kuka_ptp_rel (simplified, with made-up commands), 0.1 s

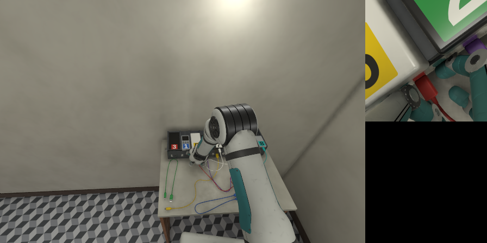R joints -19 53 106 33 -10 159, 646 181 36, 49 7 -87, -86 -8 -50, 47, tips 0 26 99, 27 -7 141, 22 29 143, -19 25 141, -17 -3 136. Torso joints 790. Base. Camera 24 197 922, 72 8 -69, 11 -99 0

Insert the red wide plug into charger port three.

PTP_REL {A1 -0.06, A2 -0.46, A3 0.57, A4 -0.21, A5 -0.10, A6 0.26}
GRIP(74.4)
SET_thumb({thumb_x 0.0, thumb_y 1.2, thumb_z -2.4})
SET_index({index_x 9.4, index_y -3.0, index_z 2.1})
SET_middle({middle_x 5.8, middle_y 8.1, middle_z 1.1})
SET_ring({ring_x -5.9, ring_y 8.2, ring_z 1.6})
SET_little({little_x -7.3, little_y -3.3, little_z 2.9})
